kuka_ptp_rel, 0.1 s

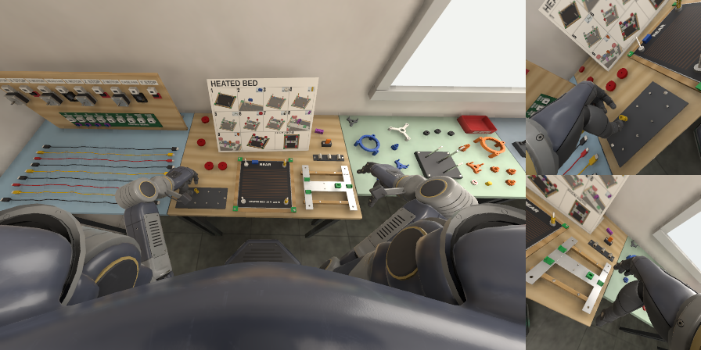R joints 30 -3 18 129 28 -98 -37, 323 -341 151, 0 0 -100, 100 0 0, 96, tips 15 -12 123, 21 106 124, 4 106 125, -13 107 122, -28 104 102. L joints -11 -16 34 118 31 -74 -36, 358 265 69, 1 0 -100, -96 28 -1, 15, tips 15 -26 125, 15 -68 125, 7 -43 74, -10 -40 66, -22 -39 59. Torso joints 663. Base. Head 0 63. Camera 95 0 685, 45 0 -89, 0 -100 0

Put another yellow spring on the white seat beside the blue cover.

L: PTP_REL {A1 0.11, A2 0.10, A3 0.24, A4 -0.84, A5 0.30, A6 0.48, A7 -0.72}
L: GRIP(14.7)
